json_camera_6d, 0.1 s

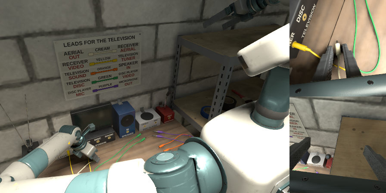R 325 -325 926, -53 16 83, 82 -14 55, 128. L -248 308 1008, 20 61 77, 83 31 -46, 23. Base. Camera 817, 3 -85 -52
{"right": {"position": [0.325, -0.325, 0.926], "rotation": [-0.209, -0.976, 0.060, 0.823, -0.142, 0.551], "gripper": 0.128}, "left": {"position": [-0.248, 0.308, 1.008], "rotation": [0.521, -0.730, 0.442, 0.830, 0.314, -0.461], "gripper": 0.023}, "base": [0.000, 0.000, 0.000]}

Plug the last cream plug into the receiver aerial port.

{"right": {"position": [0.325, -0.325, 0.926], "rotation": [-0.208, -0.976, 0.060, 0.822, -0.142, 0.551], "gripper": 0.128}, "left": {"position": [-0.248, 0.308, 1.008], "rotation": [0.521, -0.730, 0.442, 0.830, 0.314, -0.461], "gripper": 0.000}, "base": [0.000, 0.000, 0.000]}
